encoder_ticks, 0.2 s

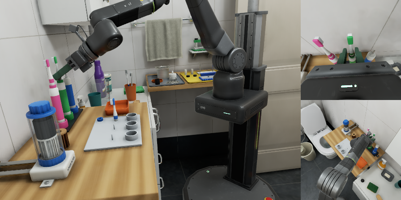R joints 18 43 62 132 -26 57, 769 -260 175, 65 -56 -52, -65 -76 1, 25. Torso joints 484. Camera 1050 515 313, -64 -70 -32, -72 69 -7
2251,2537,2757,3547,1749,2694,25,484

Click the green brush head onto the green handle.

2252,2537,2757,3552,1748,2690,35,485
